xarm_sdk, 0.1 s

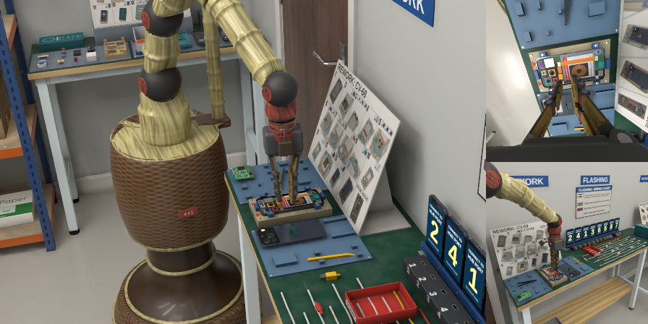R 610 162 872, 1 0 -100, 25 97 1, 19. Base. Camera 2009 -395 1782, -84 27 -48, 34 94 -7
arm.set_servo_cartesian([610.4, 162.2, 871.6, 179.7, 0.3, 165.3])
arm.set_gripper_position(122)
base.move(0.0, 0.0, 0.0)

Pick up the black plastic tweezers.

arm.set_servo_cartesian([553.7, 180.2, 871.0, 179.6, -0.2, 160.8])
